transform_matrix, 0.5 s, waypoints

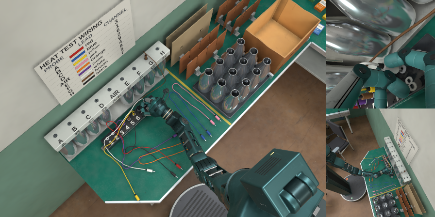R 675 -181 84, 89 2 -45, -45 -1 -89, 22, tips 0 30 107, 13 7 136, -12 7 136. Base. Camera 190 252 1505, 24 -30 -92, -77 -64 1
matrix: 0.021 -0.446 0.895 0.675 -1.000 -0.012 0.018 -0.181 0.003 -0.895 -0.446 0.084; gripper: 0.022; thumb: 0.000 0.030 0.107; index: 0.013 0.007 0.136; middle: -0.012 0.007 0.136
base: 0.000 0.000 0.000

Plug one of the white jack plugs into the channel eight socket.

matrix: -0.060 -0.339 0.939 0.676 -0.998 0.003 -0.063 -0.181 0.019 -0.941 -0.339 0.087; gripper: 0.008; thumb: 0.000 0.029 0.106; index: 0.004 0.002 0.128; middle: -0.003 0.002 0.128
